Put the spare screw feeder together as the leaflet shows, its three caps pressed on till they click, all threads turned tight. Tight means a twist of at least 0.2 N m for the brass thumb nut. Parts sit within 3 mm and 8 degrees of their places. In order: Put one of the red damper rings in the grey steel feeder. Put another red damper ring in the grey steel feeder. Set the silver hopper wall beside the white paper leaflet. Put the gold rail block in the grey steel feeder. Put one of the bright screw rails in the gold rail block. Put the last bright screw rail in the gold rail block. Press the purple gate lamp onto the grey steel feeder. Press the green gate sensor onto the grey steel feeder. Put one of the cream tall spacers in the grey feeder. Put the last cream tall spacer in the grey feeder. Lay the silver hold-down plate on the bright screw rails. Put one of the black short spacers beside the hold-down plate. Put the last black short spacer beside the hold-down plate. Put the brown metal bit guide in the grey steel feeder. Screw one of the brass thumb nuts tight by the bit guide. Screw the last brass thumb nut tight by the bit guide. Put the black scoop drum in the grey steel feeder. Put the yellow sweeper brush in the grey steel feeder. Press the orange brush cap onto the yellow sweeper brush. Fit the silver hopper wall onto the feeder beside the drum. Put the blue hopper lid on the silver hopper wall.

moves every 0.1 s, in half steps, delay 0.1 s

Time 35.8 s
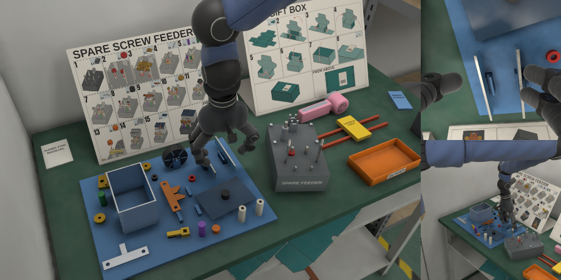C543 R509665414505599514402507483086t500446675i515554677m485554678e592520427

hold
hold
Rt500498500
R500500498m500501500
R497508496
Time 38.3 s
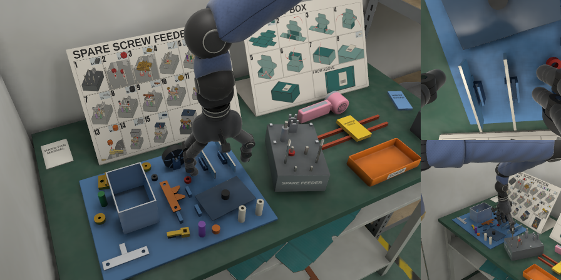C543 R505667412505599514402507483110t500433677i515565678m485565678e588523426

R500454498e504474503
R500470498
hold
R499498496
hold
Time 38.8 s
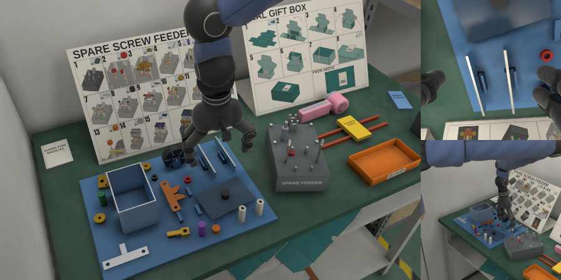C543 R505661412505599514402507483110t500433677i515565678m485565678e589519427

hold
hold
R499484496t500509500i500491500m500492500
R500470498500496500500t500513500i500487500m500488500
R498464498500484498500i500487500m500488500
R497468496501472494500t500506500i500487498m500488500
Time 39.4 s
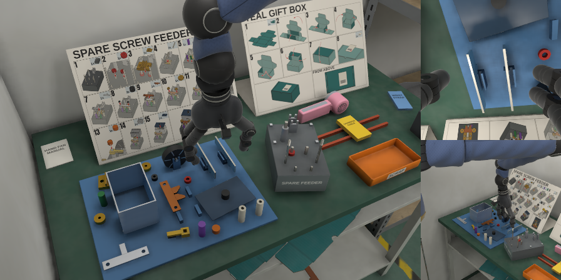C543 R505657412504599514402507480091t500443677i515555678m485556678e589516427

R495476495501458490500t500503500i500488492m500488494e475474497
R493486495500448488500t500504500i500488488m500488490
R492490497500444488500t500508496i500488485m500487483
R493494495498444486500t500512490i500489490m500489488
R493494495498446486500t500512486i500490495m500490493e465482493
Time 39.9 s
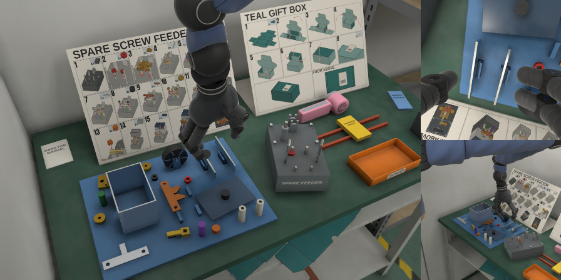C543 R503653411507598516422516439060t500452674i515534663m485535664e582510426

R491492495500446486500t500512486i500491499m500491498
R491492495500446486500t500509491i500494499m500494499
R491496493498446486500t500507496i500495500m500495500
R491496495496444484500t500505499i500496500m500495500
R491496495496444484500t500505500e462486489
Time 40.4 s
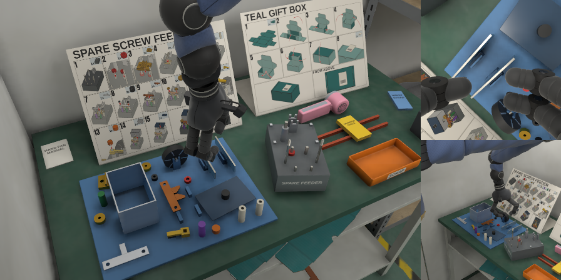C543 R501652410511597520467522408033t500469658i515523660m485524660e573505424

R491494495498446484500t500504501e460484487
R491494493498446484500m500500499
R491496493496446484500t500503499i500498499m500499499
R491496495496446484500t500503500i500499500m500499500
R491496495496446482500t500501499e483518494
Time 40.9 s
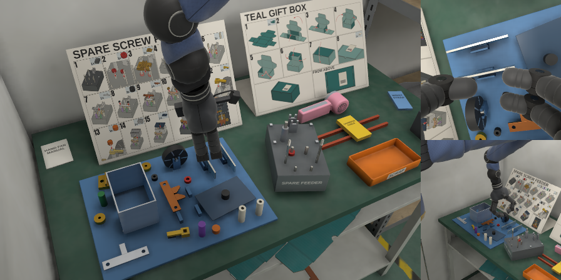C543 R499652410515596523522520404024t500475658i515521660m485521659e563501421

R489496495494448483500t500502500i500499500m500498500e483518494
R491498495494448483500i500501500m500501500e472500490
R491496495494446483500e464486485
R491498493493446481500e461488483
R491496493493448481500
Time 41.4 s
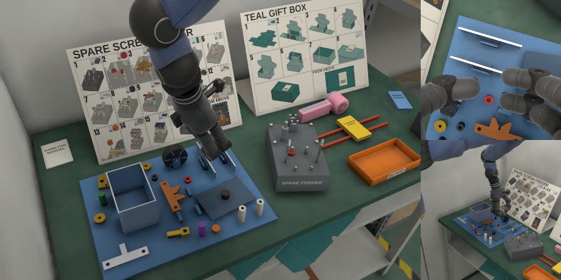C543 R496652409518595526569506428022t500477658i515521660m485521660e555500417

R491496493493448481500
R489500495493448481500e476508489
R481498492492450483500e485524494
R476504489494456483500e470524486
R470530488497474490500
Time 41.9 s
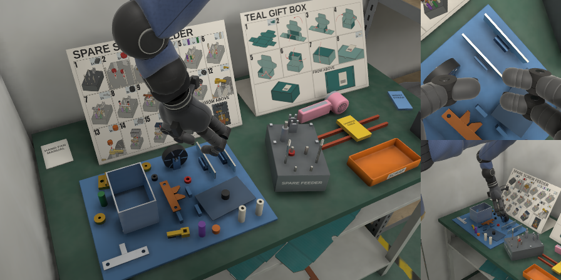C543 R492652408522593529595487470022t500477658i515521660m485522660e547502414

R466556486
R479566491
R491560495
R502546498e497552496
R501530496e510554503
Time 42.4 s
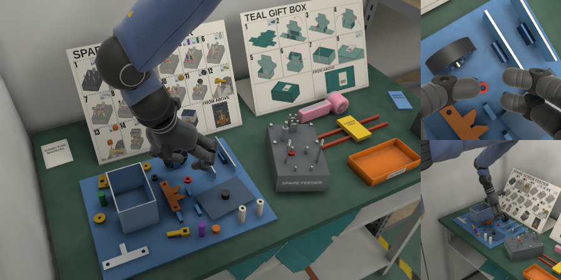C543 R487668407523593530596484477022t500477658i515521660m485522660e541515410

R501514496e513538504
R502504498e508518503
hold
hold
R496506497
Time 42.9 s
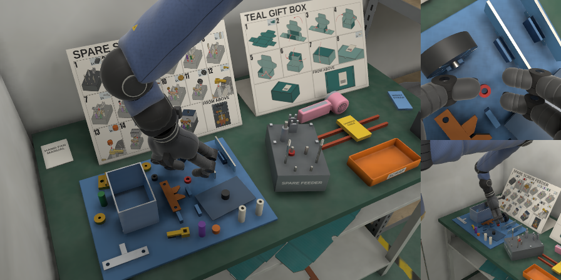C543 R487671407522593530596484477022t500477658i515521660m485522660e543520411

R494516497
R496524497
R500524498
R501518496
R499512496
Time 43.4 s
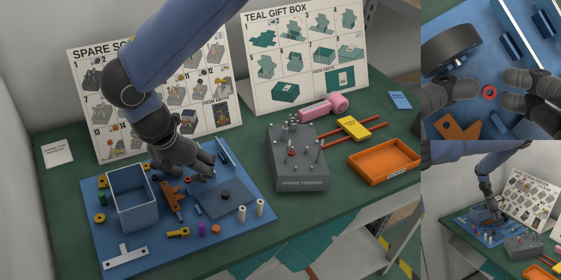C543 R486677406522593530596484477022t500477658i515521660m485522660e541524409

hold
hold
hold
Rt500504500i500496500m500496500
Rt500505500i500495500m500495500
Ri500495500
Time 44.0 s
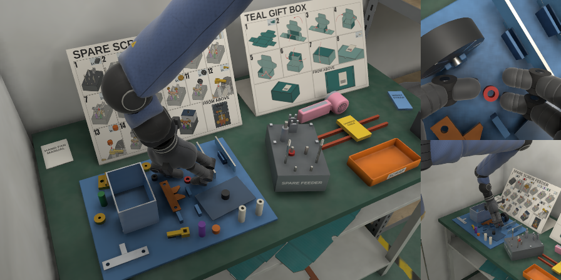C543 R486678406522593530596485477018t500479658i515520660m485520660e541525409

Rt500503500i500495500m500495500
Rt500503500i500495500m500495500
Rt500503500i500495500m500495500
Rt500498500i500495500m500501500
Rt500498500i500495500m500501500
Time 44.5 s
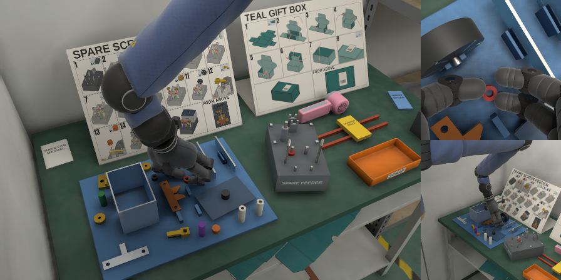C543 R486678406522593530596485477008t500483659i515512660m485515660e541525409

Rt500501500i500500499m500499500
Rt500503499i500500499m500497499
Rt500504498
Rt500502499
hold
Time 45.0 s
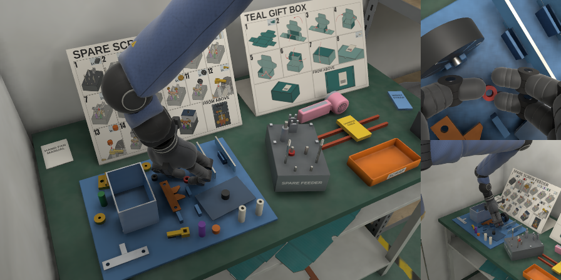C543 R486678406522593530596485477007t500483658i515510659m485515660e541525409

hold
R500484498
R500468498
R502452498
R502438498
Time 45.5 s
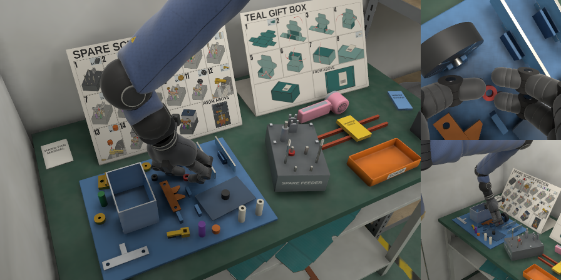C543 R486674406522593530596485477007t500483659i515510659m485515660e542521410

R500422498
R502408498500498498500e509438509
R506402497498492498500
R514404500498484498500t500503499i500499500m500497499
R529420502496476501500
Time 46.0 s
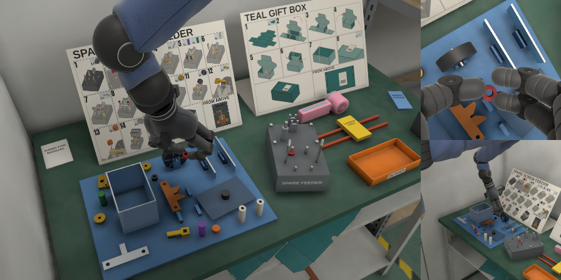C543 R487651406520593530597485482007t500483659i515510659m485515660e549503415

R539436503494470501500
R549450504496468501500
R557458504498468500500
R563468504496468501500e584466525
R565476505496468501500
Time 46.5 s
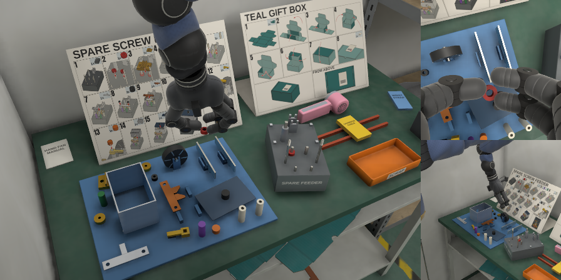C543 R500636408510594532598486512006t500483659i515509659m485515660e570490422

R568482507498468500500
R567488505500468500500e608508526
R569492505500470500500e623530526
R572496507500470500500e622532520
R570498507502468502500e633536514
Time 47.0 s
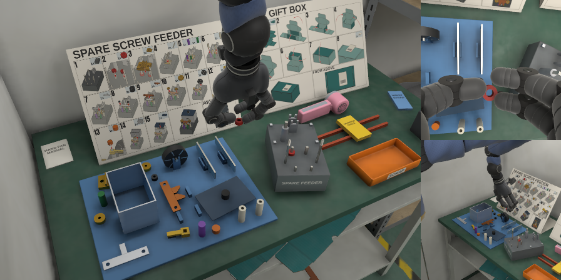C543 R519633411499594533590487541006t500483659i515509659m485515660e600492428

R569498505502468502500e638542508
R569498505504468501500e631528499
R569498505504468501500e628518493
R569500505504468501500e635520486
R574502508506470501500e644518475
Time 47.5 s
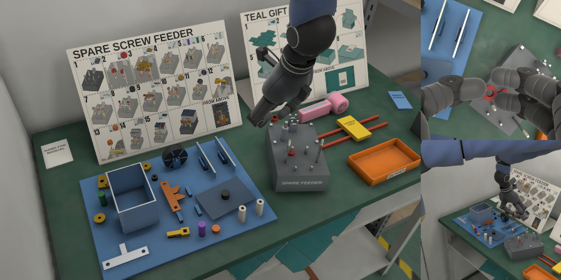C543 R538633414488593534573485566006t500483659i515509659m485515660e635498427

R588514508504478501500e653528465
R590520510502486502500
R563548504
R526570500
R504574499e496536501
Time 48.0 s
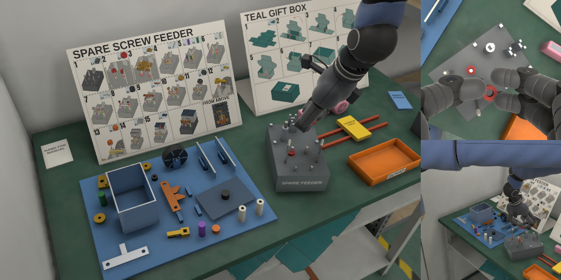C543 R558642416483592534562483576006t500483659i515509659m485515660e660507421

R498562498e492530501
R499544496e508534497
R503530494e519538491
R503514496
hold
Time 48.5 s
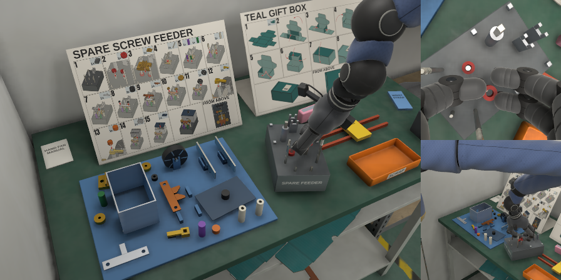C543 R559656416483592534563483576006t500483659i515509659m485515660e659514421

R497496496
hold
hold
hold
hold
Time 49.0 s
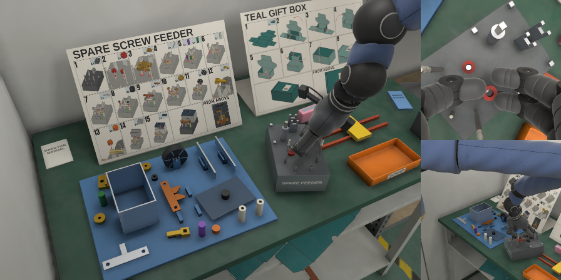C543 R558656416483592534563484576006t500483659i515509659m485515660e659514421

R499496496
hold
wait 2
R496500497503498504500
R496502497503498506500e527516488
R499500496e525518489
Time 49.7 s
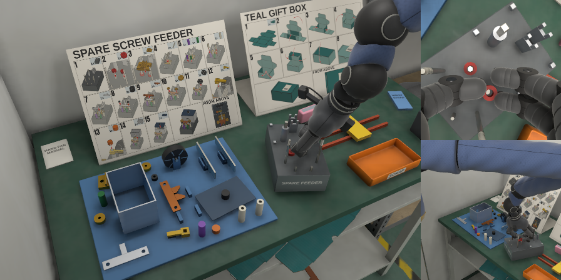C543 R557657416481592535562484577006t500483659i515509659m485515660e661516420

R499500496e521516493
hold
R498502498
R500504498
R501504496
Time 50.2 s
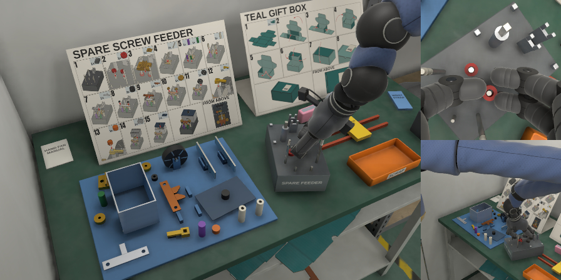C543 R557658416480592535562484577006t500484659i515509659m485515660e662518420

R501502496t500502499
hold
hold
hold
R500502498
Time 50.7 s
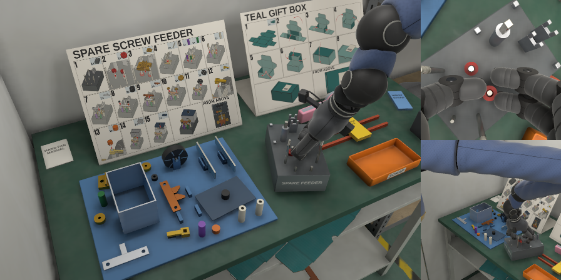C543 R558659416480592535562484577006t500484659i515509659m485515660e662518420

R500508498
R500510498
R502508498
R502506498
R499504496
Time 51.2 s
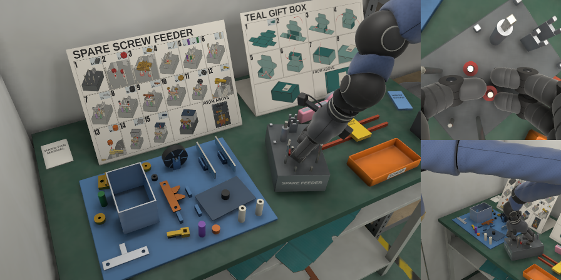C543 R558662416480592535562484577006t500483659i515509659m485515660e662520420

R499504496
hold
R500498498
R500498498
hold
hold
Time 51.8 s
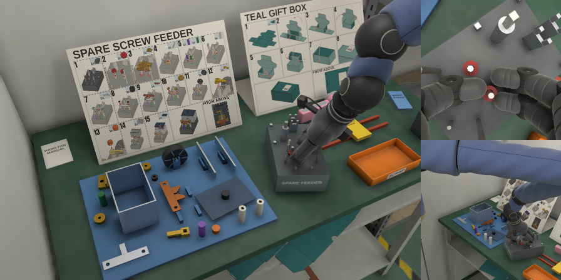C543 R558663416480592535562484577006t500483659i515509659m485515660e661520420

Rm500498499
Rt500501500m500499500
Rt500499500i500501500m500501500
Rt500498500i500503500m500502500
Rt500496500i500504500m500504500
Ri500507500
Ri500507501m500502500
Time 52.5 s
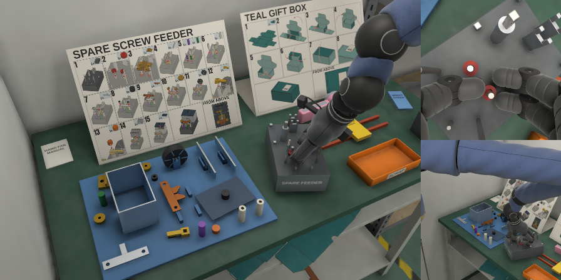C543 R558663416480592535562484577012t500481659i515512659m485517660e661520420

Rt500500499
R499494496
R499484496
R500470498
R500454498
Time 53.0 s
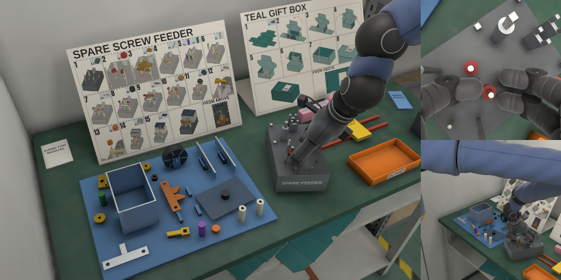C543 R558661416480591535562484577016t500480659i515518660m485518660e663519420

R499442496
R499428496
R500420498e521466493
R500424498
R498438498
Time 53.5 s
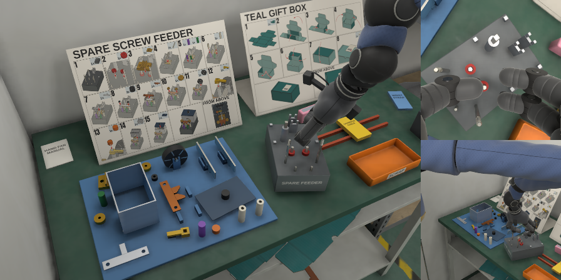C543 R558643416479591535562485577016t500480658i515518660m485518660e669512418

R500464498
hold
hold
hold
R499496496
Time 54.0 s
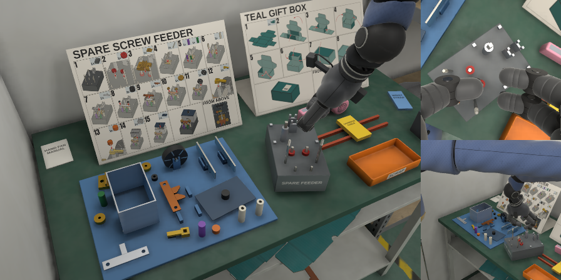C543 R558637416480592535562484577016t500480658i515518660m485518660e669510417

Rt500492508i500509508m500508507
Rt500470519i500531518m500530518
Rt500447520i500549519m500549519
Rt500446509i500555509m500555509
Rt500463500
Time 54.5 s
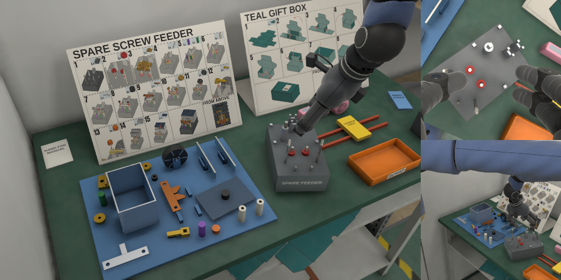C543 R558637416480592535562484577097t500438680i515558681m485558681e669510418

Rt500480496i500520497m500520497
Rt500490498i500511498m500511498
hold
Rt500498499
R497494496t500505500i500495500m500495500
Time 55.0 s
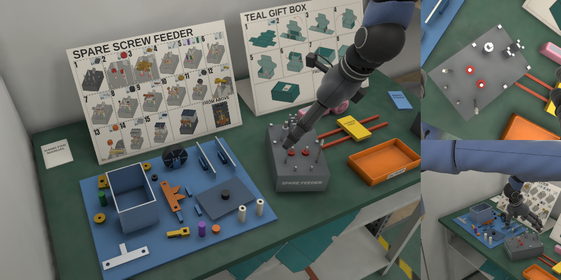C543 R558637416480592535562484577152t500408677i515591678m485590678e669510418

R491486495t500510500i500491500m500491500
R481480491500504500500t500503501i500498501m500498501
R466478486496510503500t500501499i500499499m500499499
R449480483492516503500t500502499i500497499m500497499
R437484478489528506500t500503499i500497499m500497499e417486527
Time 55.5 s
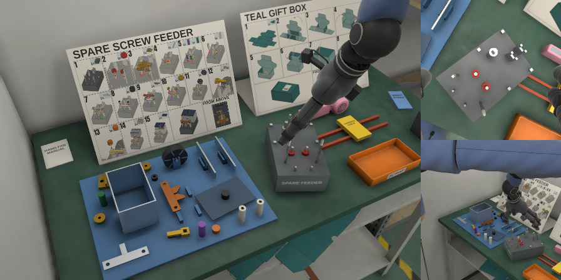C543 R552633414480592534567487573147t500415677i515584679m485584679e660508421

R426488474487540508500t500503500i500496500m500497500e399488532
R424492472485544508500t500502501i500498501m500498501e399494528
R424494472485544508500t500501500i500498500m500498500e402494523
R426492474485546508500t500501500m500498500e409498514
R424494474485546508500t500502500i500497500m500497500e411498512
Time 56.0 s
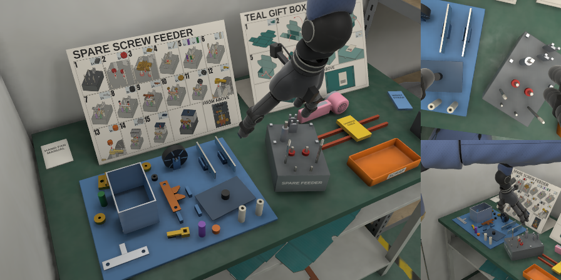C543 R531631408484595528590502543138t500419677i515579679m485579678e630505428

R426498472485546506500t500501500i500499500m500499500
R424494474485548506500t500500499i500501500m500501500
R424498474487548506500
R424496474487546506500
R424498472486546504500t500499500e421506497
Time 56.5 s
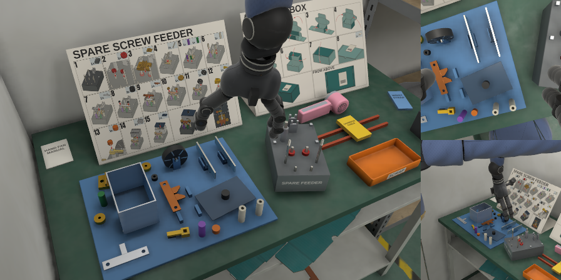C543 R510631401489597520599512498137t500420676i515579678m485579678e606507429

R424496472488548504500
R424496474488548502500
R424496474488546502500
R424498474490546501500e426502488
R424498474490548501500e417482483
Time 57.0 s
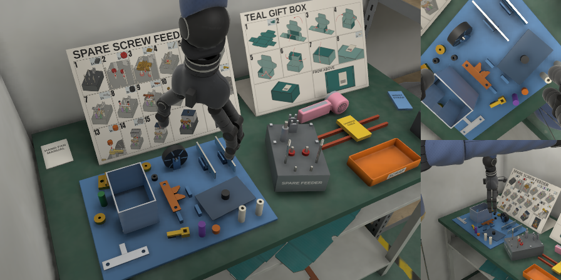C543 R489631394494599511587511452138t500419676i515579678m485579678e582508426

R424500472490548499500
R426504472490548499500
R426512474492548499500e430526477
R426518476492546499500
R430532475494536499500
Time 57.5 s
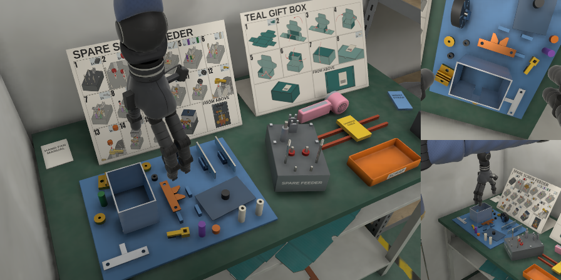C543 R468634387499600503556503417138t500419676i515579678m485579678e561512420

R439542478496526499500
R455546482498514500500
R472544488
R489538493
R497526494
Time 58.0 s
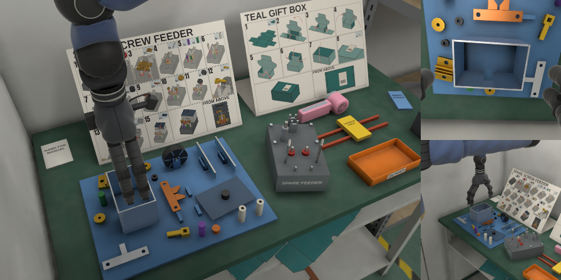C543 R455646383500600500540500409138t500419676i515579678m485579678e550522414

R499512496
hold
hold
R500498498
R504506501
